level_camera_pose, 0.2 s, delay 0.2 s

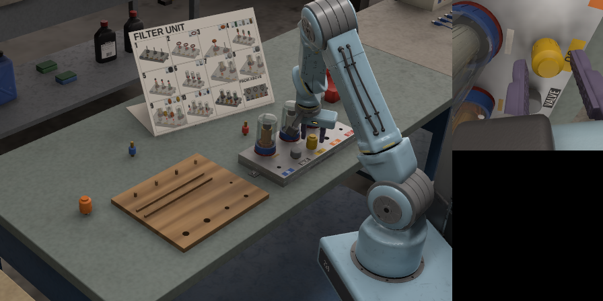R 255 1001 1625, 6 98 18, 95 0 -31, 39. Base. Camera 1918, 2 55 84, 100 -4 0
R564750656506598518595500469039 B500500500

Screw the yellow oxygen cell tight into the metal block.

R564750653491598518589500545039
